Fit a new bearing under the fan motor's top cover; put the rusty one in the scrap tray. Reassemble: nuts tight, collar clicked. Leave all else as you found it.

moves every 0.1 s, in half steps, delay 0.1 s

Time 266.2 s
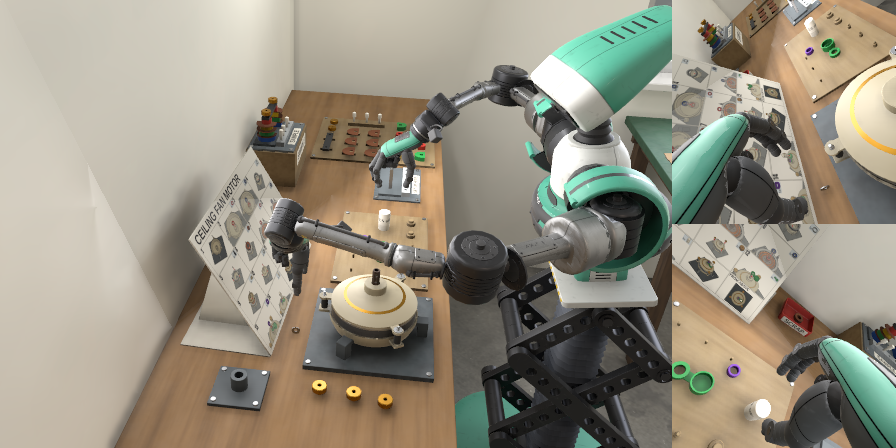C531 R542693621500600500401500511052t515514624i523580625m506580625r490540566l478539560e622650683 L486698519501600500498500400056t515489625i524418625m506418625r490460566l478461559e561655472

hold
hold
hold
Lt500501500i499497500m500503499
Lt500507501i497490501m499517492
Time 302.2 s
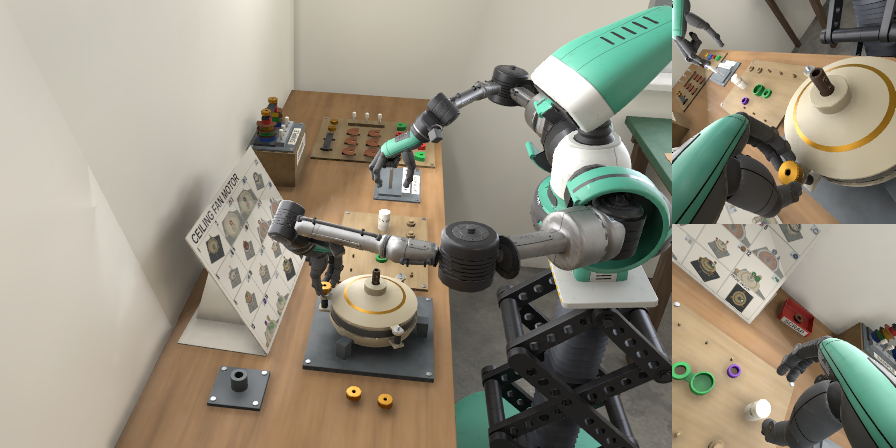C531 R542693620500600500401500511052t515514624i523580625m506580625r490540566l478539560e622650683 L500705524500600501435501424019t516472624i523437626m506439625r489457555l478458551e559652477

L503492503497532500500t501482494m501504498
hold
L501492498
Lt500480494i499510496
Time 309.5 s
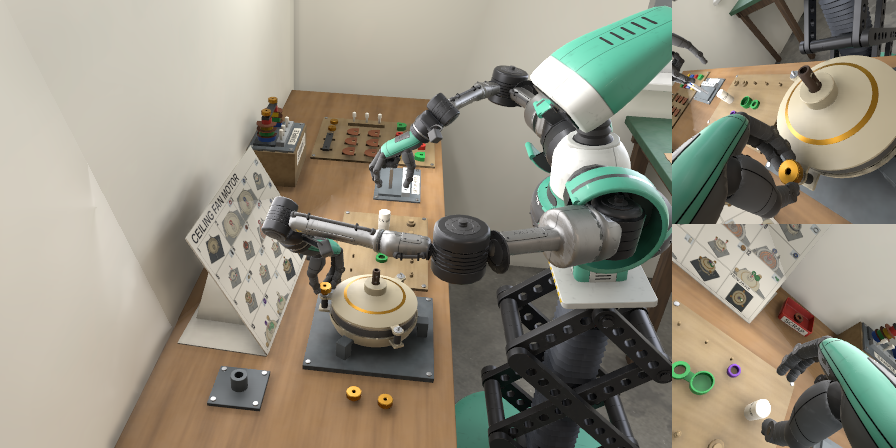C531 R542693621500600500401500511052t515514624i523580625m506580625r490540566l478539560e622651683 L499705524500600500425500434018t513471624i524437625m506440625r490457556l478458551e556653486

L503498497500504500500
L503498497
hold
L500498500500500500500
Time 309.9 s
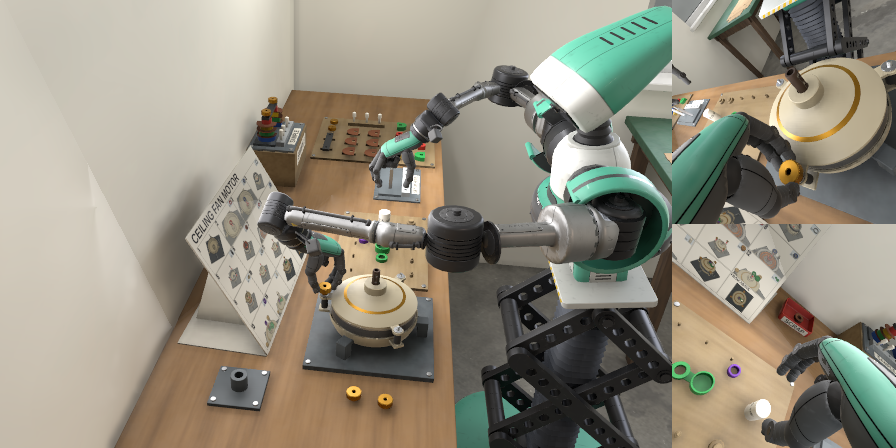C531 R542693620500600500401500511052t515514624i523580625m506580625r490540566l478539560e622651683 L500705524500600500418500442018t513471624i524437625m506440625r490457556l478458551e555652490

hold
L503498500
hold
L500500500
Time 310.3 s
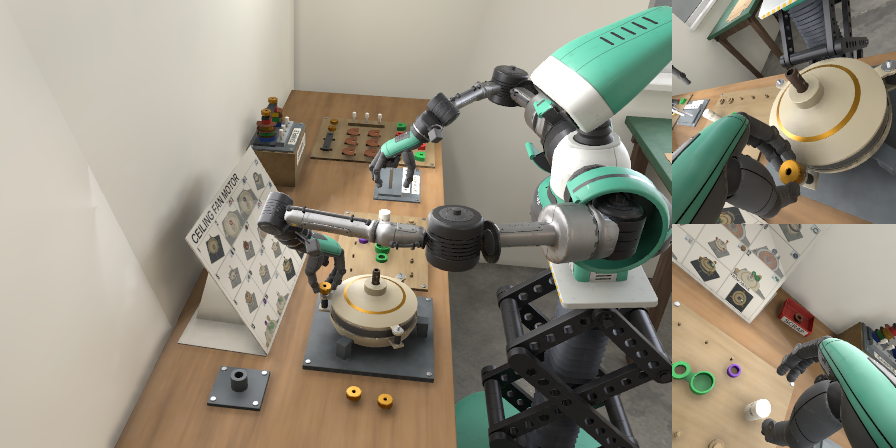C531 R542693620500600500401500511052t515514624i523580625m506580625r490540566l478539560e622651683 L500705525500600500418500442018t514472624i524437625m506440625r490457556l478458551e555652491

hold
hold
hold
L501498498500488500500t503484495i498509497m500506497
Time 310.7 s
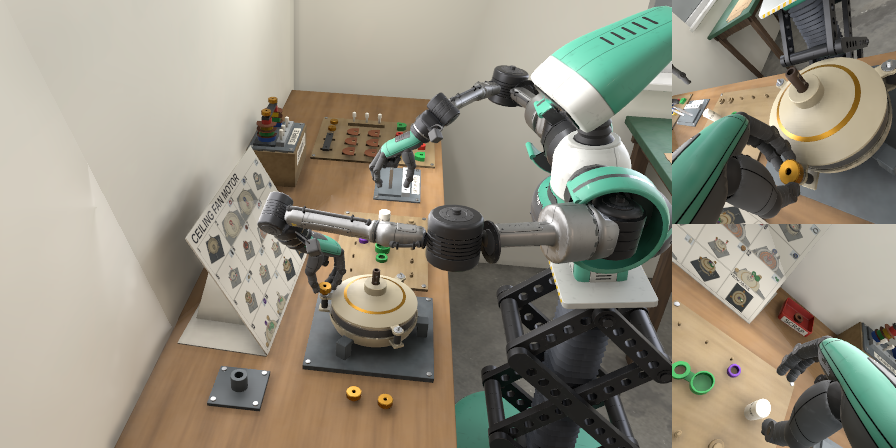C531 R542693620500600500401500511052t515514624i523580625m506580625r490540566l478539560e622651683 L500705525500600500418500442018t514471624i524437625m506440625r490457556l478458551e555652491

L503498497500476500500t501493498i499504499m500503499
L503500497500462500500t501500500i500499500m499500500
L503500497500448500500t501501500m500499500
L503500497500422500500t501501500i500498500m500498500e537496400
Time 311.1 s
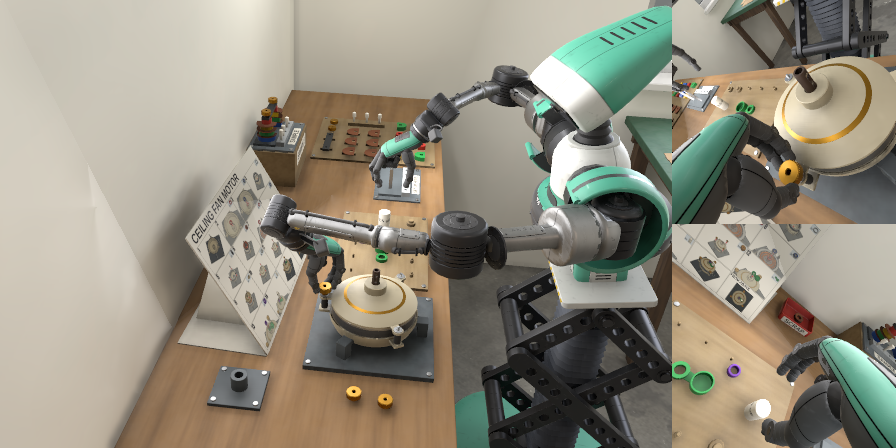C531 R542693621500600500401500511052t515514624i523580625m506580625r490540566l478539560e622651683 L500705524500600500429500430019t513472624i524437625m506439625r490457556l478458551e557653484

L503500497500398500500t501502500i500497500m500498500
L504498498502386501500t501503500i500496500m500497500
L504498498502386501500t501505500i500495500m500492499r500500503l501502503e566480399
L503498500502396501500t501503500i500496500m501492499r500501504l500501503
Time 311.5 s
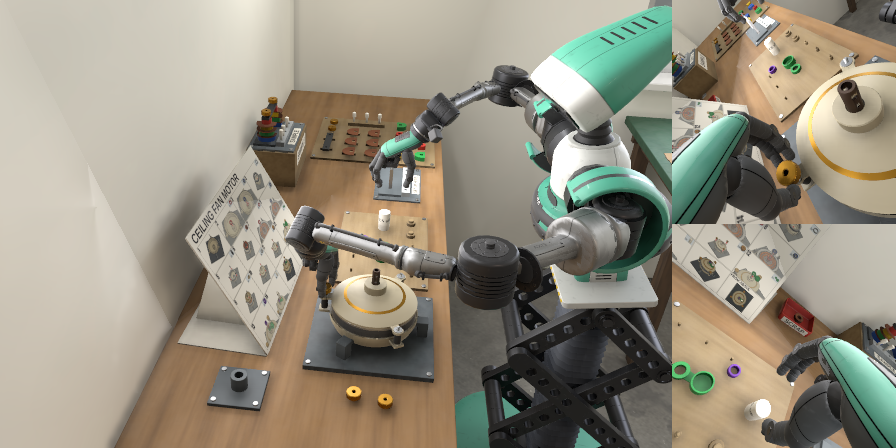C531 R542693620500600500401500511052t515514624i523580625m506580625r490540566l478539560e622651683 L500705524500600499489499401026t513475624i524433625m505435626r490457556l478458551e566652462

L502498501503406503500t501501500i500497500r500502507l501502506e545462449
L500498503502412504500t501500500m501499500r500501504l500501503
L502498501500416503500r499500504l501502503
L502500501502420501500r500500502l501501503
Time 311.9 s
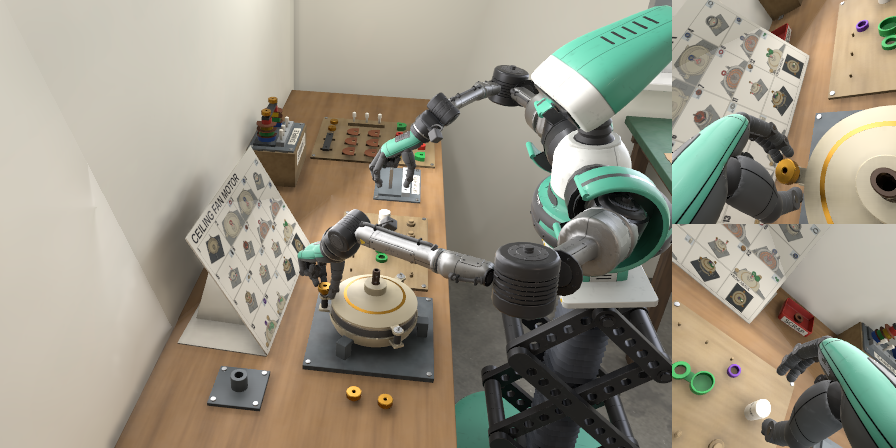C531 R542693620500600500401500511052t515514624i523580625m506580625r490540566l478539560e622650683 L500705524500600499558499418035t514478624i524429625m506427625r490459562l478460556e576644451

L499498502502418501500m500501500r500500502e500488503
L499498502500414500500r500500502
L499498502500408500500l500500501
L499500502499398502500r500501501
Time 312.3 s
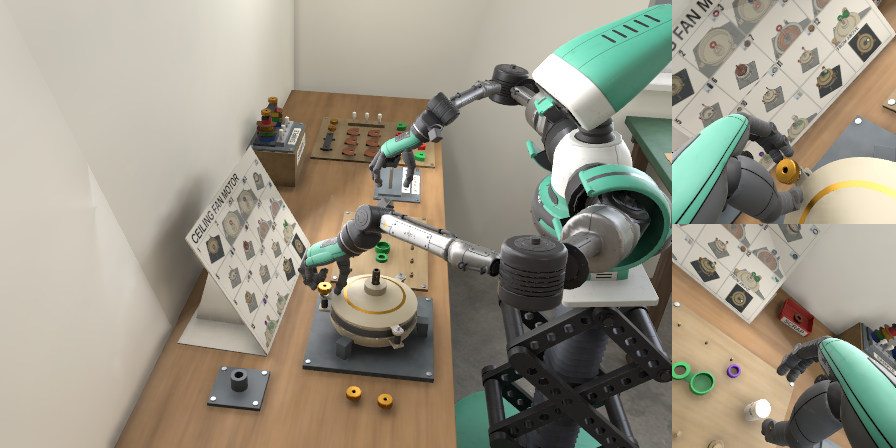C531 R542693620500600500401500511052t515514624i523580625m506580625r490540566l478539560e622650683 L501705524501600500594500466034t515478624i524429625m507428625r490459565l479461559e576641451

L496498502499390502500e450488565
L497498500499386502500
L497498500499384502500e447494591
L499496502500384500500
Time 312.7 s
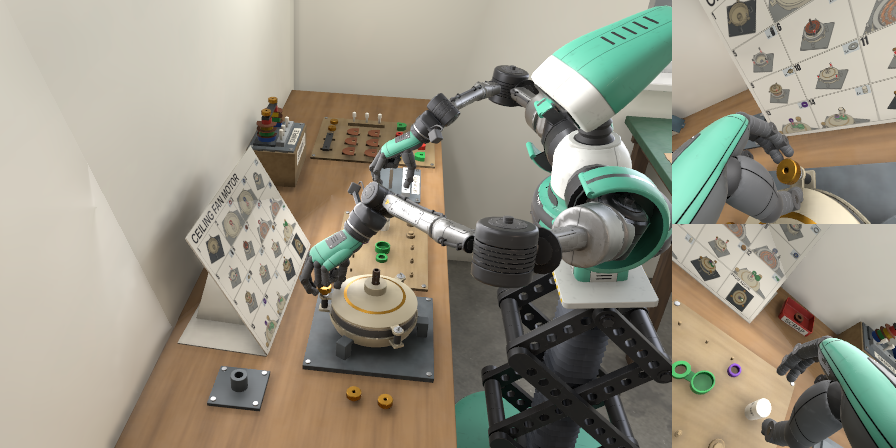C531 R542694620500600500401500511052t515514624i523580625m506580625r490540566l478539560e622651683 L500705524500600501591500542034t515478624i524429625m507429625r490460566l479461559e567639463

L502500501498384499500
L503502500498386499500e466514597
L503502500500386497500e475488604
L502500501500386497500e483486604
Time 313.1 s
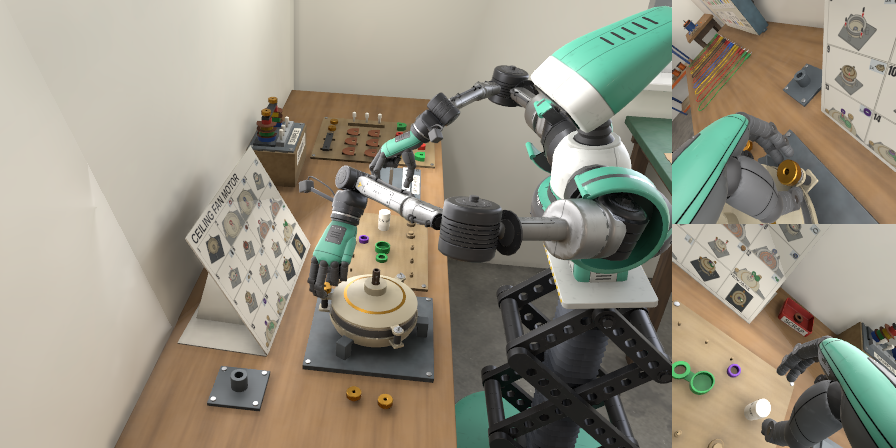C531 R542693620500600500401500511052t515514624i523580625m506580625r490540566l478539560e622651683 L500705524499600500528500596034t515478624i524429625m507429625r490460566l479461559e558641483

L500496503500386500500e489508590
L502498501500386500500
L501500498500396500500e497528568
L501502498500436500500
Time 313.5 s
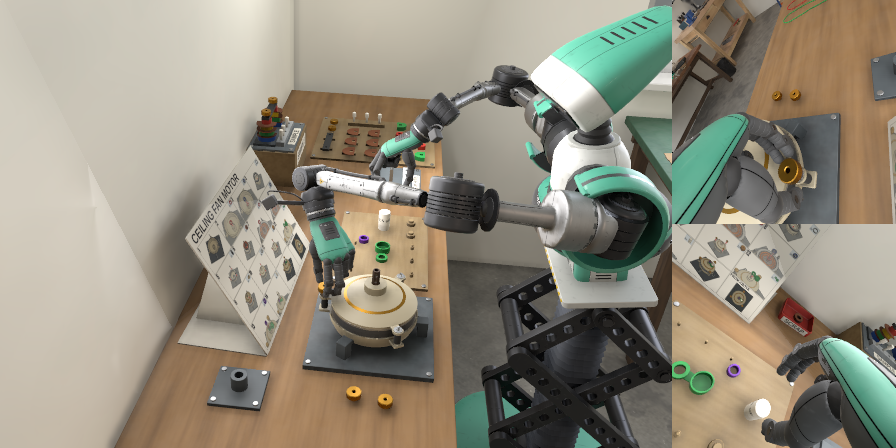C531 R542693621500600500401500511052t515514624i523580625m506580625r490540566l478539560e622651683 L500705525500600500445500584034t515478624i524429625m507429625r490460566l479461559e555643502

L497496500499476502500
L501498498500496500500
hold
hold
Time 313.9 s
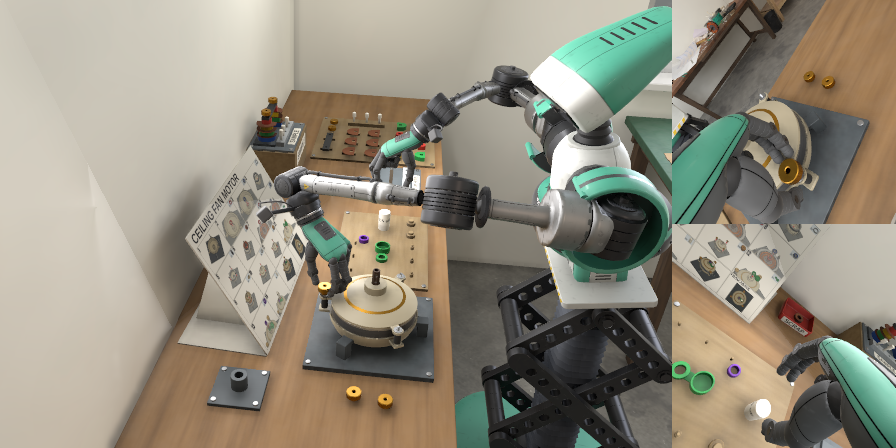C531 R542693620500600500401500511052t515514624i523580625m506580625r490540566l478539560e622651683 L500705525500600500423500564034t515478624i524429625m507429625r490460566l479461559e555644508

hold
hold
L500500500t500496500i500504500m500504500
L500500500500502500500
Lt500496500i500504500m500504500
